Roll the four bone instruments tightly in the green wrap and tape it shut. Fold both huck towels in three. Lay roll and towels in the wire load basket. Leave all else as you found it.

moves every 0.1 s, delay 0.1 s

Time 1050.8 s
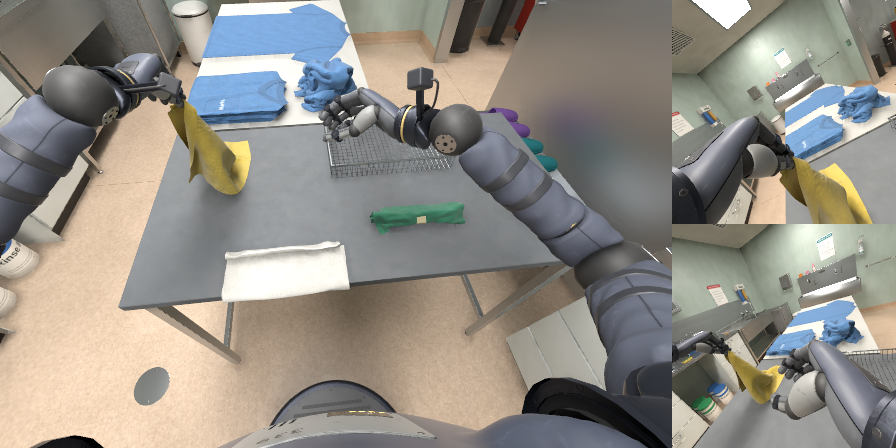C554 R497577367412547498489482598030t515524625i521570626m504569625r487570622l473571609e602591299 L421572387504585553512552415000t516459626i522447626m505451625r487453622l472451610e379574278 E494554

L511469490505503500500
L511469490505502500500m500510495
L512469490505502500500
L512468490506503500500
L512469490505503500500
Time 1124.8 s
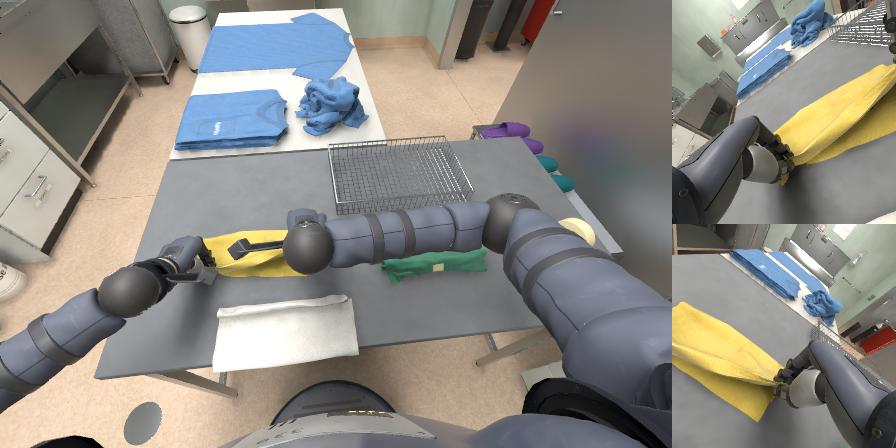C554 R480629334493599509488490599001t515537625i522551626m504554625r487547621l472549609e567587318 L429640326506599514511513402000t515462625i521448626m504449625r487453622l472451609e374591235 E494554

R501500500
hold
hold
L499499498501500501500t504466484
L499499496t503477490i499512495m500503498r500494500l499495501
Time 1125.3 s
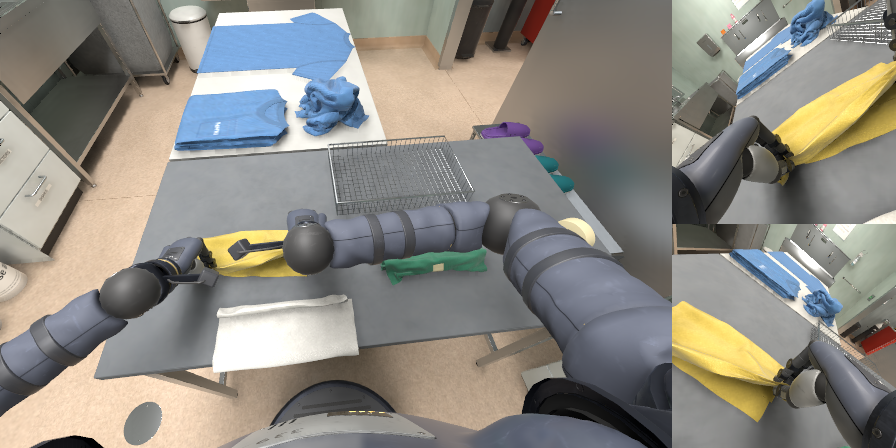C554 R480629334493599509489490599001t515537625i522551626m504554625r487547621l472549609e567587318 L429640326506599515511514402000t515462625i521448626m504449625r487453622l472451609e374591235 E494554

L500499494t501497497i500496499m500491499r500487500l499488501
L500498494500499501500t500512499i500485500m500482501r499480500l500482500
L500497494t500516499i500483499m500484499r501486500
L501496494500500500500t499517501i500485499m500489500r501491499l501493499
R500500500500500501500 L501496494t500507500i500494499r501495500l501494500
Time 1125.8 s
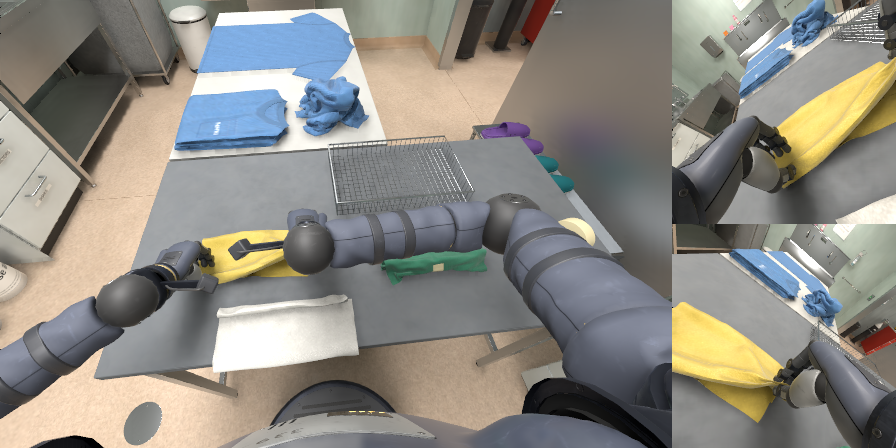C554 R480629334493599509489490599001t515537625i522551626m504554625r487547621l472549609e567587318 L429639323505599515512515402029t515475624i521431625m504431625r488434622l472433609e373590233 E494554

L501495495i500499500m500499500
L501494497499500500500t500499500i500502500
L501494498498500500500
L500493499i500501500
L500493499499500500500
